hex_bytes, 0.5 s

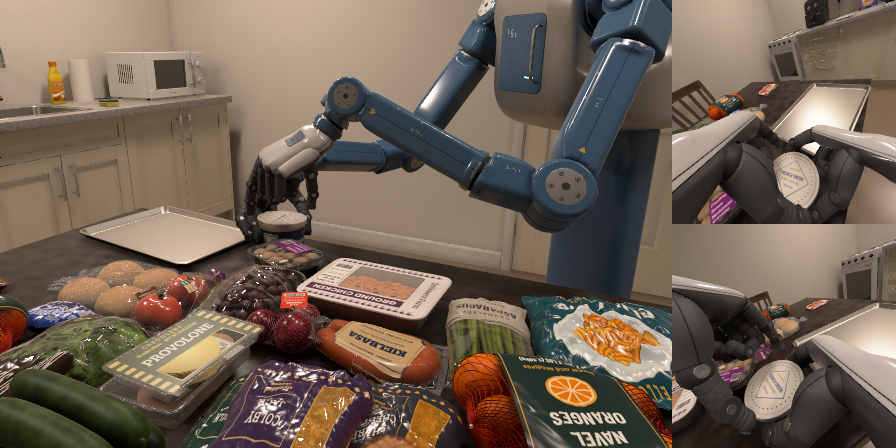R -124 388 1139, 30 59 -75, -93 0 -37, 90, tips 21 10 177, 33 122 178, 8 120 178, -14 61 79, -31 59 72. L -122 326 1132, -12 96 24, 93 2 37, 80, tips 22 3 176, 22 -135 178, 9 -62 105, -14 -57 93, -31 -56 84. Camera 1195, 0 31 95, 100 0 0

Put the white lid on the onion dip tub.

7FD8007FC7FF8008017348008008008008008008008008008008008008008008008158067FC8008008017107FE7D17FF8008238008008008007F480480F80A80180F
